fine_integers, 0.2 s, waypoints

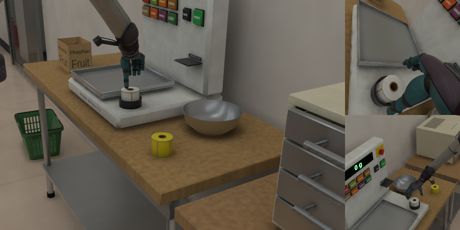R 530 -326 1025, 11 2 -99, 98 17 11, 96, tips 15 -12 123, 21 106 124, 4 106 125, -13 107 122, -28 104 102. Camera -848 -797 1474, 90 20 -38, 23 -97 2
53048,-32601,102486,19785,23463,1400,9600,1496,-1205,12306,2111,10565,12424,396,10633,12532,-1254,10669,12162,-2815,10436,10223

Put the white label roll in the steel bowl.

53244,-32590,101475,19738,23423,1417,9600,1492,-1200,12307,2112,10562,12425,393,10631,12533,-1256,10666,12164,-2816,10434,10224
